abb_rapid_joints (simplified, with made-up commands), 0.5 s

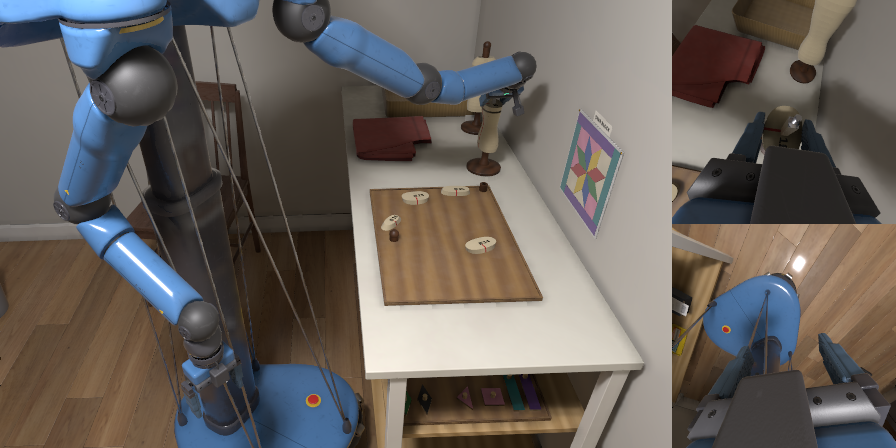R joints 3 -48 108 0 -60 13, 92 -216 732, 0 0 -100, -27 -96 0, 94. L joints 57 50 44 -42 -77 72, 325 866 1036, -41 58 -70, 82 58 0, 53. Torso joints 753. Base. Camera 686 -695 1683, -42 70 -58, 87 50 -3
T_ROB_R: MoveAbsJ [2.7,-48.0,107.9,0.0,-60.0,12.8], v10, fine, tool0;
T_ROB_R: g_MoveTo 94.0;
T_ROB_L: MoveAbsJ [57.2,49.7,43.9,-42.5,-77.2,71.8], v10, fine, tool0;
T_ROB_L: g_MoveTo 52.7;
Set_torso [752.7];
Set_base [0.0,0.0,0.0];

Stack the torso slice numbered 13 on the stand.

T_ROB_R: MoveAbsJ [2.9,-48.0,107.9,0.0,-60.0,12.6], v10, fine, tool0;
T_ROB_L: MoveAbsJ [56.8,49.3,44.0,-42.6,-77.3,72.3], v20, fine, tool0;
T_ROB_L: g_MoveTo 66.6;
Set_base [0.1,-0.1,0.0];
